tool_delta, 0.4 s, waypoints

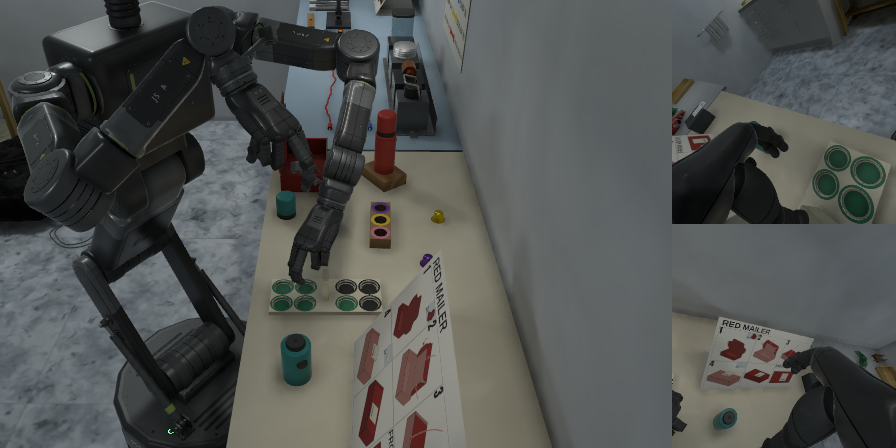R -87 521 814, 0 100 0, 80 0 -59, 96, tips 15 -12 123, 24 105 124, 6 106 125, -10 40 66, -22 39 59. L -50 853 958, 0 100 1, 53 0 85, 74, tips 15 -2 124, 24 -91 125, 7 -91 125, -10 -40 66, -21 -39 59. Base. Camera 1778, 0 61 79, 100 0 0

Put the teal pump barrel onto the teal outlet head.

R499500500t500500500i499500500m500500500r500500500l500500500 L437360483500499491501t500500500i500500500m500500500l500500500 B500500500
